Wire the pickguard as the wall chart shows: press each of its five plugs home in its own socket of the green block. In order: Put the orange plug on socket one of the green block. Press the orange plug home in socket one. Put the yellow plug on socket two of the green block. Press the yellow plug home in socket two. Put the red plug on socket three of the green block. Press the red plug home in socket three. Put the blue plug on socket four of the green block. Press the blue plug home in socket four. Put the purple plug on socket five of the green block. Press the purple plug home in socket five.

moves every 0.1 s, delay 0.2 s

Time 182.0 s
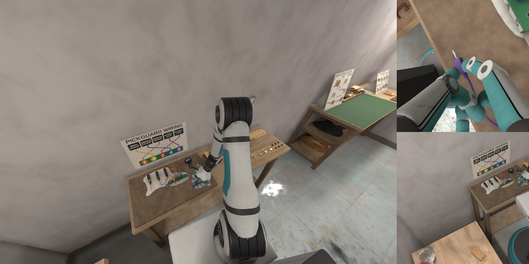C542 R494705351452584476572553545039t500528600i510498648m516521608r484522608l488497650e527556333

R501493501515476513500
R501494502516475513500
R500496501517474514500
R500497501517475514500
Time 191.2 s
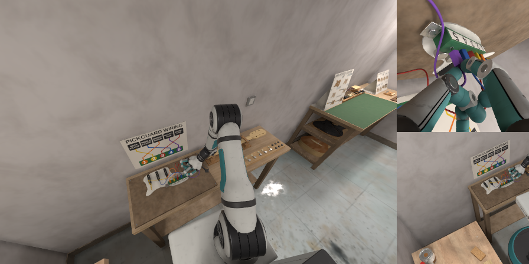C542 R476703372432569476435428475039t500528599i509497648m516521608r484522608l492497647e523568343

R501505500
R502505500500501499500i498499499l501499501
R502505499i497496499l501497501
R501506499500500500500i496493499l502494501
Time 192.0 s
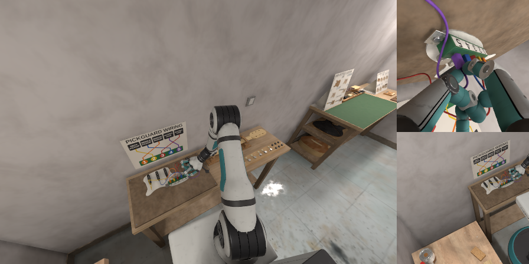C542 R477706373432569475435428477039t500528599i509500647m516521608r484522608l491500647e524570345

hold
hold
R500502499
R499499498
R498498498
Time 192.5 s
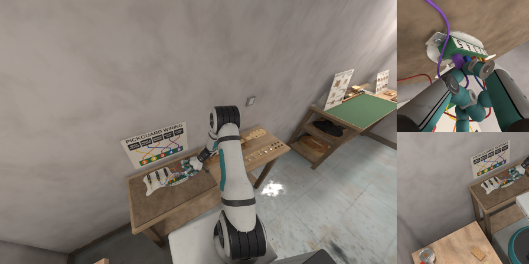C542 R477706373432569475435428477038t500528600i509501646m516521608r484522608l492501647e524571346

R499498498
R500499499
hold
Ri496496499l502495500
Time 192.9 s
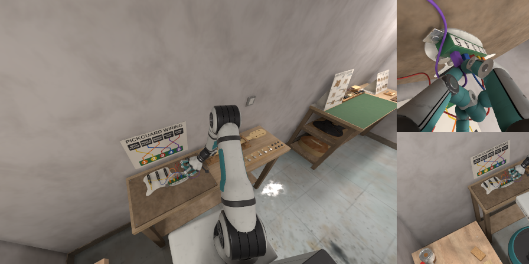C542 R477705372432569475435428477039t500528600i509497647m516521608r484522608l491498648e524570344

Ri496495499l502494500
Ri505498501l495498501
Rt500500499l495499501
Ri505499501l495499501
Ri506500500l495499500
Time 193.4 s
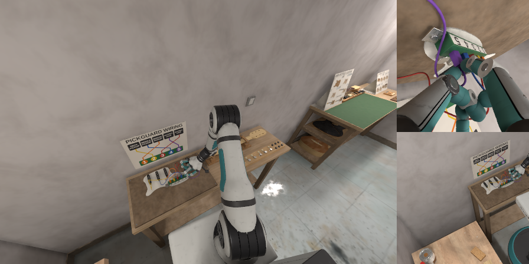C542 R477705372432569475435428477038t500528600i510496648m516521608r484522608l490496648e523570344

R500499499i505499500l495498500
Rt500500501i505498500l495498500
Ri503499499l495498500
hold
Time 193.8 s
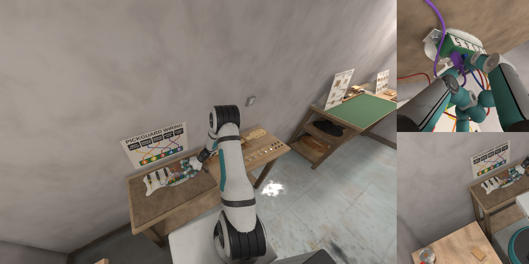C542 R477705372432569475435428477039t500528599i517495648m516521608r484522608l485495648e523570344

Ri501500499l498499499
Rl499500499
Rt500500499
hold
hold
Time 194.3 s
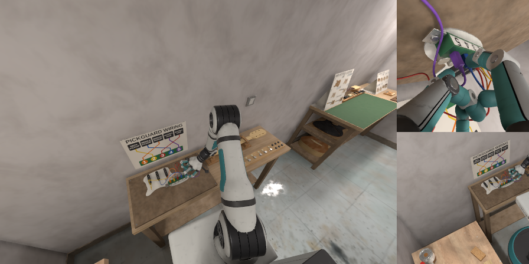C542 R477705372432569475435428477039t500528600i519494647m516521608r484522608l481494647e523570344

R506494501
R512489502500500499500t500500501
R516484501501500497500
R519480499502500496500
R520475495502500495500
R520472491502500494500
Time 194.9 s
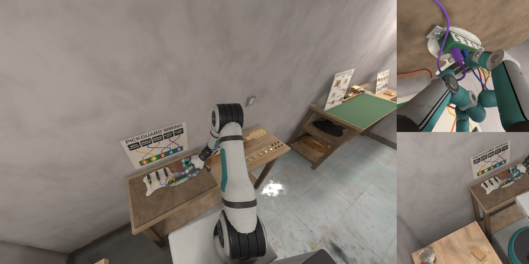C542 R481701373434571476433430476039t500528600i519494647m516521608r484522608l481494647e526566342

R520471487503499493500t500500499
R518471484502499494500
R515473482501500495500
R512476483501500497500
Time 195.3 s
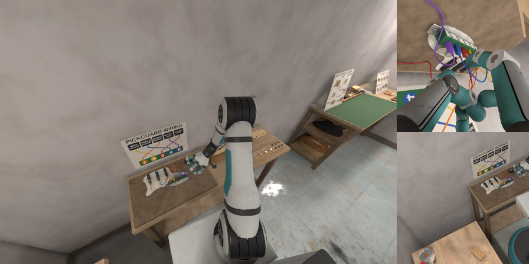C542 R490690370441578479427437473039t500528600i519494647m516521608r484522608l481494647e529554330

R509481485t500500501
R507487488500499499500
R504493494
hold
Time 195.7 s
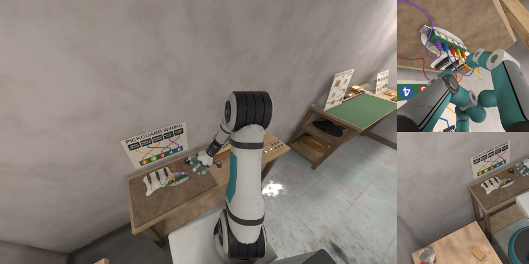C542 R495679363444581480424441472039t500528600i519494647m516521608r484522608l481494647e530544318

hold
Rt500500499
hold
hold
